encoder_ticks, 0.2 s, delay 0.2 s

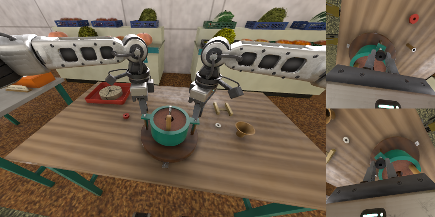R joints 101 33 -93 102 -81 91 -166, 428 -107 156, 0 0 -100, -82 58 0, 27. L joints 104 31 -97 98 -78 88 165, 443 100 158, 0 0 -100, 99 15 0, 28. Torso joints 377. Base. Head 3 41. Camera 124 5 438, 75 5 -66, 6 -100 0
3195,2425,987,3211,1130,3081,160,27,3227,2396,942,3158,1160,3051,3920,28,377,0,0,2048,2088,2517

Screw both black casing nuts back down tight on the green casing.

3190,2426,984,3211,1125,3077,161,0,3221,2397,938,3160,1152,3044,3919,0,377,0,0,2048,2088,2516
